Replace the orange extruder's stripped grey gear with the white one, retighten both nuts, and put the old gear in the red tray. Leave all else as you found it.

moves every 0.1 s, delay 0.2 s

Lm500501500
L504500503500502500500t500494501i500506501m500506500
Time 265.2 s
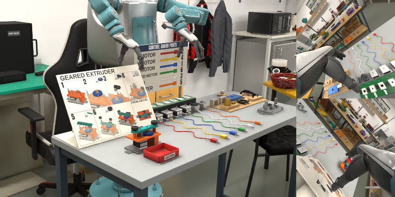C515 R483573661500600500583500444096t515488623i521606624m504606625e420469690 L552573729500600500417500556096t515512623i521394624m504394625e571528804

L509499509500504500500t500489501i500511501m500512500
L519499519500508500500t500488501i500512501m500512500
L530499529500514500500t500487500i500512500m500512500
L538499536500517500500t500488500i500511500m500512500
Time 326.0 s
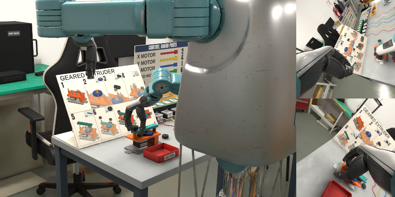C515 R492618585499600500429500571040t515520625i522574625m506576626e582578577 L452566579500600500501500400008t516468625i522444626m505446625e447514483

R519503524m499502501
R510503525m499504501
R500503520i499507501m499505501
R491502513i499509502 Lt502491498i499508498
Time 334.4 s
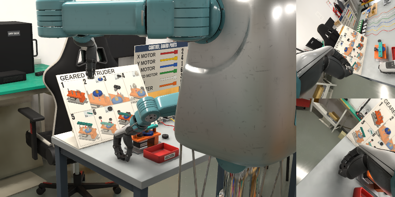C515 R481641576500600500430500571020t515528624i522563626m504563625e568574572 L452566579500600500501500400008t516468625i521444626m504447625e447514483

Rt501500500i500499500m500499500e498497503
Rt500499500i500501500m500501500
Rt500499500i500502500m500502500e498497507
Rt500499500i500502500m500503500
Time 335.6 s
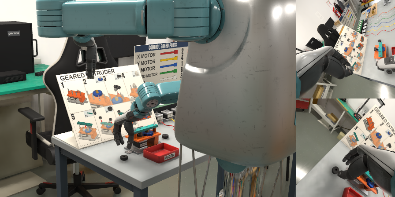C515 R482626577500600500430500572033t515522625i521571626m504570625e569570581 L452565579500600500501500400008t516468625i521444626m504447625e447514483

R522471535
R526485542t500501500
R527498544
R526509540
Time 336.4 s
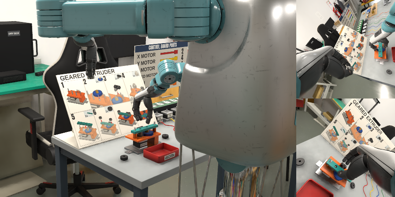C515 R498615604500600500430500572033t515523625i521571625m504571625e587566599 L452566579500600500501500400008t516468625i521444626m504447625e447514483

R500515500
R500508499
hold
R500500500
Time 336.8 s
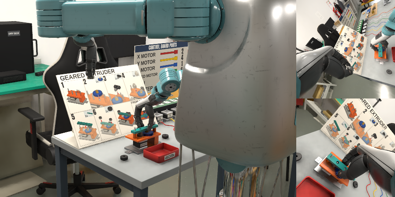C515 R499623606500600500430500572033t515523625i521571625m504571625e589568598 L452566579500600500501500400008t516468625i521444626m504447625e447514483

hold
hold
Rt500506500i500495500m500495500
hold
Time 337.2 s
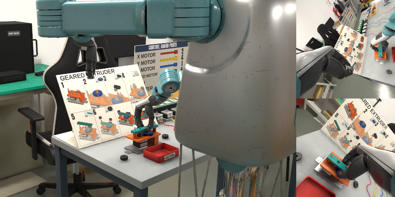C515 R499623606500600500430500572033t515523625i521571625m504571625e589568597 L452566579500600500501500400008t516468625i521444626m504447625e447514483

Rt500506500i500495500m500495500
Rt500505500i500495500m500495500
Rt500505500i500495500m500495500
Rt500500499i500494500m500498500
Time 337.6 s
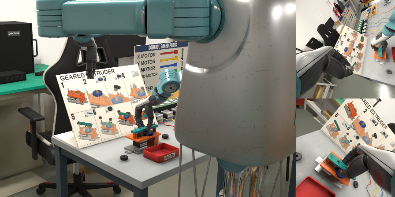C515 R499623606500600500430500572021t515529625i521565625m504565625e589568597 L452566579500600500501500400008t516468625i521444626m504447625e447514483

Rt501506498i500497499m500499499
Rt501512496i500495497m500498498
Rt502517495i500492497m500496498
hold
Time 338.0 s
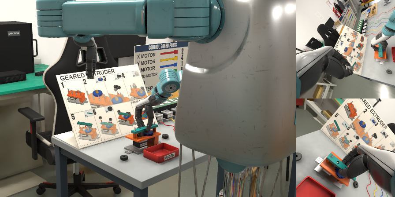C515 R499623606500600500430500572019t515529624i521563626m504564625e589568597 L452566579500600500501500400008t516468625i521444626m504447625e447514483

R500497500
R500491500t501514496i499491497
R500485501
R500481500
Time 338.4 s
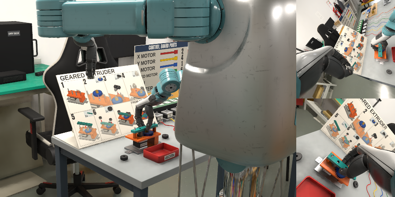C515 R499622606500600500430500572017t515531624i522563625m504564625e589568597 L452566579500600500501500400008t516468625i521444626m504447625e447514483

R506478502
R517477505
R531481508e529491516
R543488511
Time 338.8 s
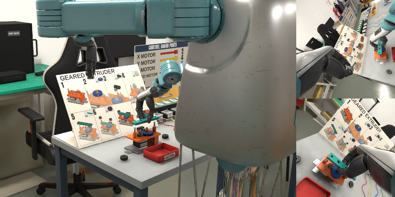C515 R501614606500600500430500572017t515531624i521563625m504564625e590566600 L452566579500600500501500400008t516468625i521444626m504447625e447514483

R550496514
R552504515
R548516513
R540529511
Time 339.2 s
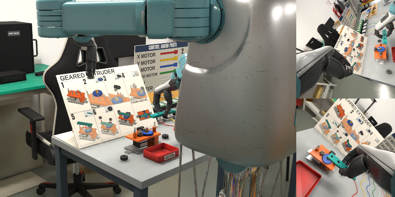C515 R519609612500600500430499572017t515531624i521563625m504564625e606563606 L452566579500600500501500400008t516468625i521444626m504447625e447514483

R530540508
R519549505
R510549503e502510489
R504543501e495511490
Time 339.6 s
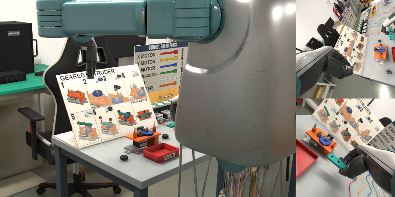C515 R534623616500600500430500572017t515531624i521563625m504564625e623560605 L452566579500600500501500400008t516468625i521444626m504447625e447514483

R501533500
R500523499
R500512499
R500504500
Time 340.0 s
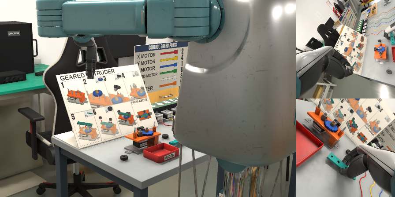C515 R536639617500600500430500572017t515531624i521563625m504564625e622565600 L452566579500600500501500400008t516468625i521444626m504447625e447514483

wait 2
Rt501507498i500496499m500498499
Rt500501500i500500501m500499500
Rt500499500i500501500m500501500
R500500500t500498500i500502500m500502500
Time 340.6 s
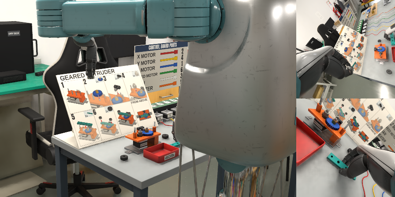C515 R536641616500600500430500572017t515531624i521563625m504564625e622566599 L452566579500600500501500400008t516468625i521444626m504447625e447514483

R500494500t500498500i500503500m500503500
R500483500t500497500i500503500m500503500
R499467500500498500500t500497500i500503500
R497455500500496500500
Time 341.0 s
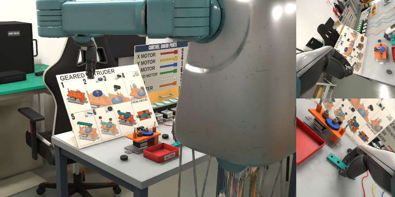C515 R536640616500600500430500572022t515529624i521565626m504566625e622566600 L452566579500600500501500400008t516468625i521444626m504447625e447514483

R489449497500494500500t501498500m500501500
R481451493500493500500i500501500e491485517 Lt500489497m500503498
R469459489499493500500
R459470486499493499500
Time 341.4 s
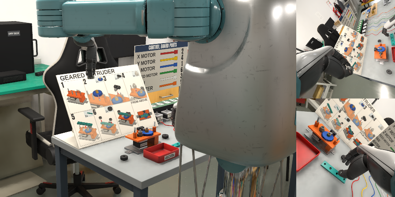C515 R534623616500600500427499568027t515526624i521568626m504568625e624560605 L452565579500600500501500400008t516468625i521444626m504447625e447514483

R451482483500493500500 Lt501492498i500508497m500502499
R448493482500494500500
R448502482500495500500
R450508483500495500500 Lt502491498
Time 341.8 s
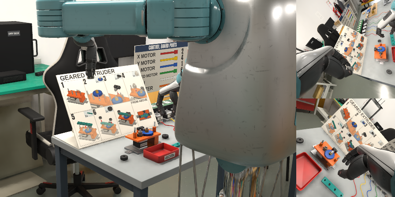C515 R518610610500600500420500560029t515525624i521569626m504569625e611560608 L452566579500600500501500400008t515469625i521444626m504447625e447514483

R461516486500494500500
R473523490500494501500
R487527495e489504492
R496527499
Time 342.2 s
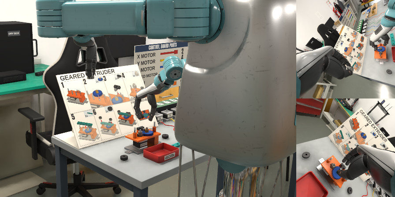C515 R498613603501600500416501554029t515525624i521569626m504569625e591564603 L452566579500600500501500400008t515469625i522445626m504447625e447514483

R501522501
R501517500
R501509500
hold
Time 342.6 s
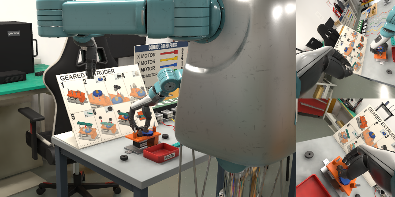C515 R495624602500600500414500551029t515525624i521569626m504569625e588566599 L452566579500600500501500400008t515469625i522445626m504447625e447514483

hold
hold
R500500500t500503500i500497500m500497500
Rt500505500i500494500m500495500
Rm500495500
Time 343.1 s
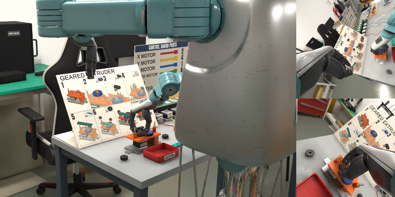C515 R495626601500600500414500551029t515525624i521569626m504569625e588567599 L452566579500600500501500400008t515469625i522445626m504447625e447514483

Rt500504500i500494500m500495500
Rt500504500i500494500m500495500
Ri500494500m500495500
Rt500504500i500494500m500495500
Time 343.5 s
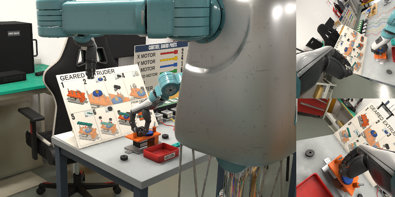C515 R495626601500600500414500551017t516530624i521562626m504562625e588567599 L452566579500600500501500400008t515469625i522445626m504447625e447514483

Rt500499500i500499499m500495500
Rm500495500 Lt503490497
Rm500497500
Rt500506499i500494499m500499499
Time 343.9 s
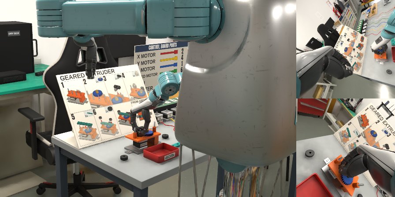C515 R495626601500600500414500551011t515531625i521559626m504557626e588567599 L452566579500600500501500400008t515469625i522445626m504447625e447514483

Rt500510498i499492499m500498498
R500500500t500508498i499493499
R500495500t500508498i499493498
R500489500
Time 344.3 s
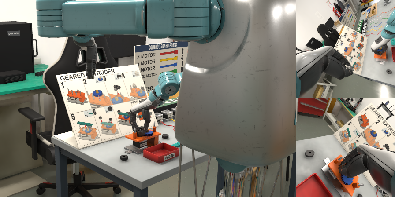C515 R495626601500600500414500551009t515533624i521557626m504556626e588567599 L452566579500600500501500400008t516469625i522444626m504447625e447514483

R500483500
R501480500
R503476498500501500500
R506474495500503500500
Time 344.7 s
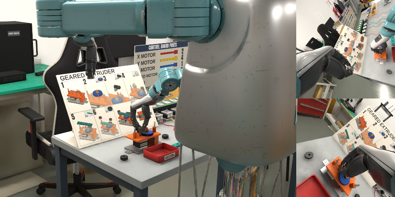C515 R495621601499600500414500551009t515533624i521557626m504556625e588566600 L452566579500600500501500400008t516469625i522444626m504447625e447514483

R515475487500506500500
R525480478500507499500t502508498i500493497
R533491472500508499500t502510498i500492497m500497499e520507497
R536504471500509500500t502511497i499492497e522510493
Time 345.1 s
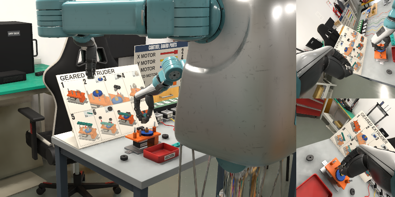C515 R499610598499600500417499556009t515533624i521557626m504556625e591565602 L452566579500600500501500400008t516469625i522444626m504447625e447514483

R531522474500509500500
R523535480500509499500i499492497
R514540488500507499500t502509497i499492497
R507537494500505499500t501507498i500493498m500498499
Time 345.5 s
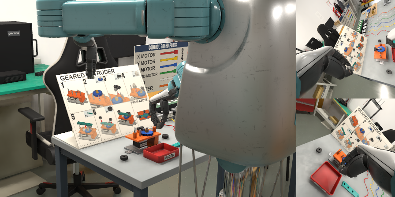C515 R513615587499600500425499566008t515533624i521557626m504556625e600569599 L452566579500600500501500400008t516469625i522444626m504447625e447514483

R503528498500503500500
R501517499
R500508500
hold
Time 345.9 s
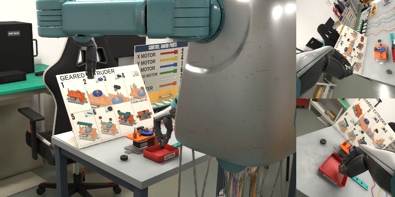C515 R516628585500600500430500571008t515533624i522557626m504556625e603574592 L452566579500600500501500400008t516469625i522444626m504447625e447514483

hold
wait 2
R500505500
R500511500
R500516500
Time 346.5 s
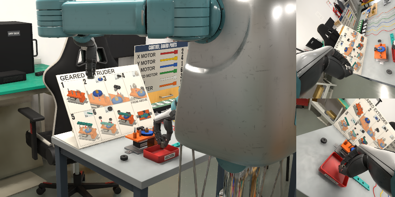C515 R516629585500600500430500571008t515533624i522556626m504556625e603575591 L452566579500600500501500400008t516469625i522444626m504447625e447514483

R500517500e498502498
R500515500e498501498
R500511500e499501498
R500507500
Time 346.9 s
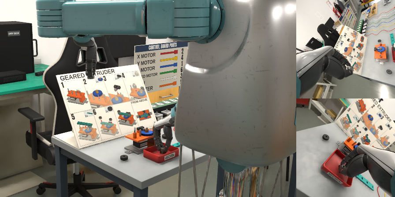C515 R516636585500600500430500571008t515533624i522556626m504556625e603576590 L452566579500600500501500400008t516469625i522444626m504447625e447514483

hold
Rt502508498m501499500
Rt502510498i498492497
Rt502511497
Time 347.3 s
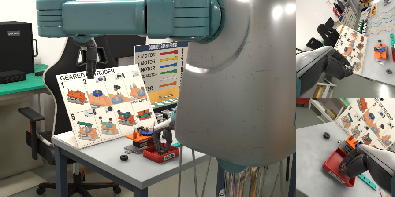C515 R516638585500600500430500571008t515533624i522556626m504556625e602576589 L452565579500600500501500400008t516469625i522444626m504447625e447514483

Rt501505498i499496498
R500501500500501500500t500500499i501500500m499499500
Rt500499500i501501500m499501500
Rt500499500i501502500
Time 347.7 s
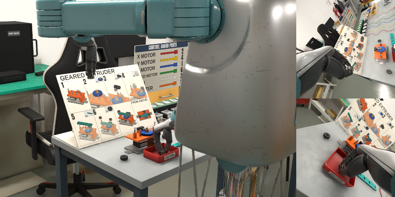C515 R516638585500600500430500571009t515532624i521557626m504556626e602576589 L452566579500600500501500400008t516469625i522444626m504447625e447514483

R501497500t500498500i500502500m500503500 L503503502500499500500
R500490500t500497500i500503500m500504500 L508507504500498500500
R500480501500498500500t500495500i500508500m500508500 L517516509500495500500
R502471503500497500500t500498500i500507500 L527525514500492500500
